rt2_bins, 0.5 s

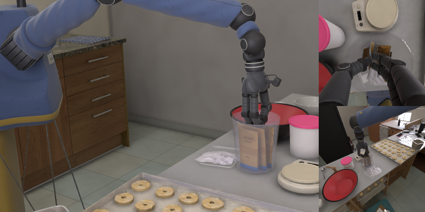R 865 -706 955, 6 -9 -99, -78 -63 1, 0, tips 0 -11 177, 15 8 179, -15 8 179. Camera 400 -2109 1473, 10 95 -29, 99 -12 -5

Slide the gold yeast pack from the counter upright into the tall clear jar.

0 128 128 128 128 128 128 245 128 122 129 128 135 128 128 135 129
